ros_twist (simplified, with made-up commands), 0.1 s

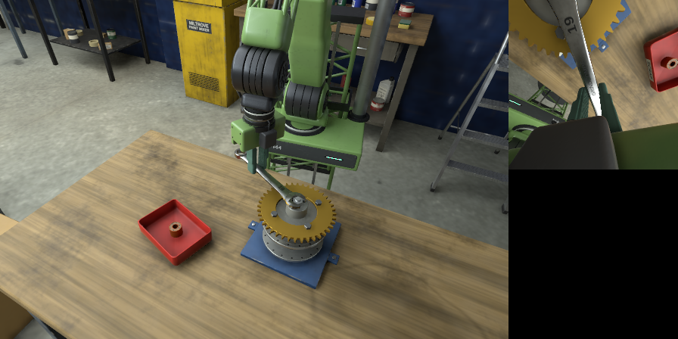R 545 -31 130, 1 0 -100, 80 -61 1, 19. Camera 1098 131 617, -73 -22 -64, -30 95 1

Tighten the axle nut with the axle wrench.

twist: {linear: {x: -0.067, y: 0.065, z: 0.000}, angular: {x: -0.01, y: 0.03, z: -0.69}}
gripper: {position: 0.000}
